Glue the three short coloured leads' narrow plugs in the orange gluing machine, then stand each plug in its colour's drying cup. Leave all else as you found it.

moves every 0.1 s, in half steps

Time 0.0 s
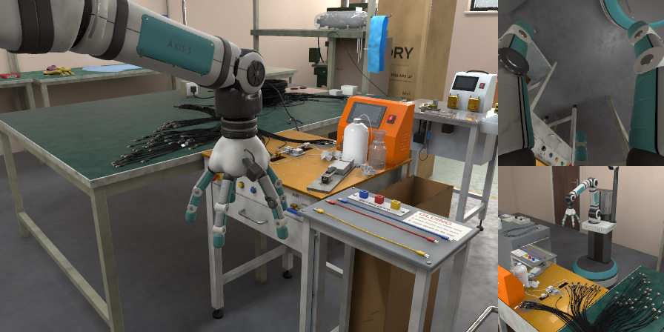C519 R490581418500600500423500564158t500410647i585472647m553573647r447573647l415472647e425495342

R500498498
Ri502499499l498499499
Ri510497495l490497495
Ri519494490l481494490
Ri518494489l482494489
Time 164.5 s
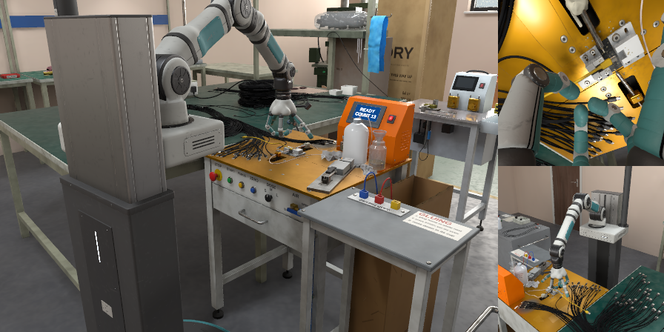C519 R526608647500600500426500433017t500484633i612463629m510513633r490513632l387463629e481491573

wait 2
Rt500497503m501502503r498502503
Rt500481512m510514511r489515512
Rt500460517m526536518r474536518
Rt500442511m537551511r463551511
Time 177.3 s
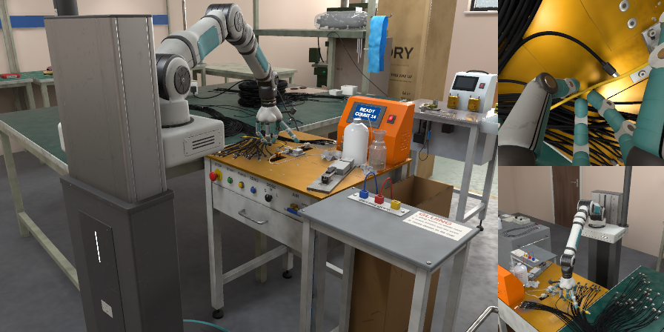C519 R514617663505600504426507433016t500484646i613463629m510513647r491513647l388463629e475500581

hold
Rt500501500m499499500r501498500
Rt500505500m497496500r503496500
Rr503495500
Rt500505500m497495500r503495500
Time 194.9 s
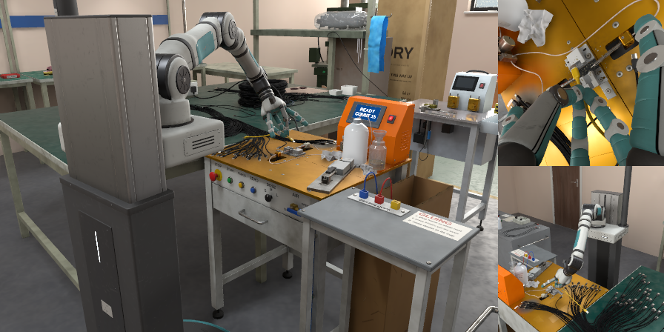C519 R528604645543581460449559563000t500495647i591470644m506505649r494504650l410471645e470506585

R492478501506498501500t500517488i502499499r514485488l497499499
R486460505513498505500t500518488i504499498m486484488r515484488l496499498
R479440508517498508500t500519487m486484487r515484487
R477414508523500512500t500520486m486483486r516483486
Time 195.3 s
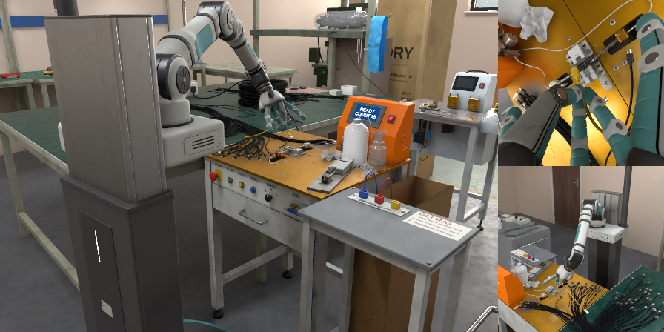C519 R525596647541585467447552567000t500495647i593470643m506505649r494504650l407470643e469496582

R476392504528502513500t500521485m485482486
R483380492530506517500m485482485r517482485
R492374477532510519500t500522483i499500500m484481484r517481484l501500500
R506380459530516521500t500523483i498500501l501500501
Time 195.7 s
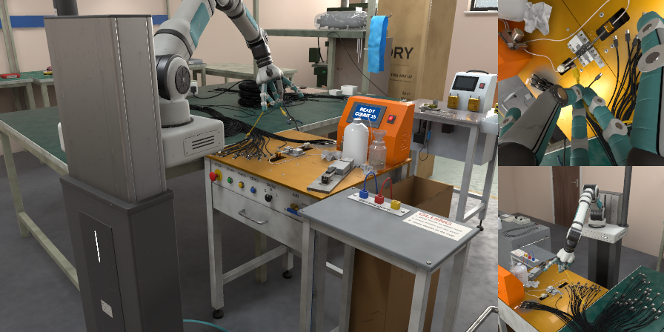C519 R521572647530594485445530578000t500495647i594470643m505504649r494503650l407470643e467474568

R522394439528522519500t500524482m483480483r518480483l502501501
R536414422524526518500i498501501m483480482r518480482
R547432409522532518500t500525481i498501501m483479482r519479482l503501501
R554454398518536516500i498501501r519479481
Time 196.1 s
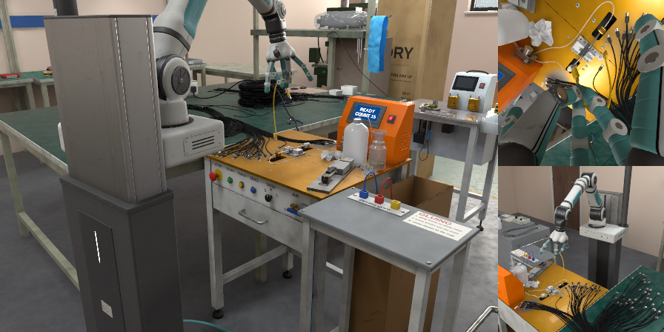C519 R528553632516599500459507591000t500495647i591470644m505504649r494503650l409471644e468459549

R563470387515540512500
R568480382513542513500i498500501l501500501
R570484378513542513500
R570486380511542511500
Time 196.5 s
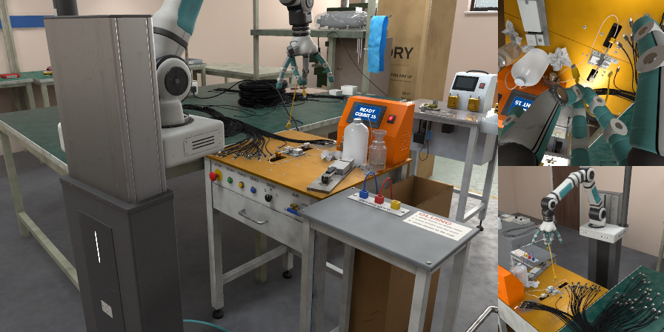C519 R541549608507599508488493599000t500495647i590471645m505504649r494503650l410471645e470453534

R572488382511542509500
R574494384511540507500
R576498383509536505500
R580502385506534501500
